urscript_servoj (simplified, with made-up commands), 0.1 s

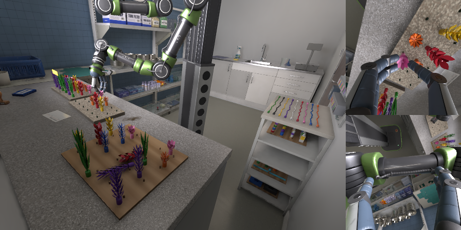R joints 0 79 129 0 111 0, 258 -223 1550, 0 0 -100, 100 0 0, 126, tips 0 -75 146, 12 74 147, -12 74 147. L joints -28 18 95 -38 -100 -110, 551 36 1007, 0 -5 -100, 62 78 -4, 17, tips 0 18 145, 12 -17 147, -12 -16 146. Torso joints 745. Base. Camera 558 1020 1324, -40 -80 -45, -91 41 6
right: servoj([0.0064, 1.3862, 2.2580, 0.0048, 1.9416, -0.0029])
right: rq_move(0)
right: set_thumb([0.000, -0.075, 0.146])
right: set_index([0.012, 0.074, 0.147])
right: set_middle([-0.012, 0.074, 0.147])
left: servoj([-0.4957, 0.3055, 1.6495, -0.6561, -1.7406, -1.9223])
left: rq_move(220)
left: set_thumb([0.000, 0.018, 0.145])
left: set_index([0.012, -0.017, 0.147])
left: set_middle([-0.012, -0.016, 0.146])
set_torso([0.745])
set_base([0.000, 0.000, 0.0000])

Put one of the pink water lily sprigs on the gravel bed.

left: servoj([-0.4960, 0.2946, 1.6209, -0.6521, -1.7086, -1.8966])
left: rq_move(250)
left: set_thumb([0.000, 0.014, 0.144])
left: set_index([0.012, -0.013, 0.146])
left: set_middle([-0.012, -0.013, 0.146])
set_base([0.000, 0.000, -0.0002])
